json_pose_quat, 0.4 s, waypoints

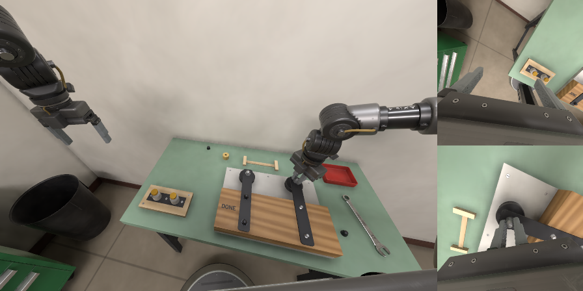R 438 -353 936, 0 0 -100, -94 -33 0, 16. L 504 383 1145, 0 0 -100, 0 -100 0, 110. Base. Camera 132 -6 1454, 71 -5 -70, -7 -100 0
{"right": {"position": [0.438, -0.353, 0.936], "rotation": [0.001, -0.816, 0.579, -0.001], "gripper": 0.016}, "left": {"position": [0.504, 0.383, 1.145], "rotation": [0.000, 1.000, 0.000, 0.001], "gripper": 0.110}, "base": [0.000, 0.000, 0.000]}

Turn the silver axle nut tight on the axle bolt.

{"right": {"rotation": [0.000, -0.508, 0.861, -0.001], "gripper": 0.009}}
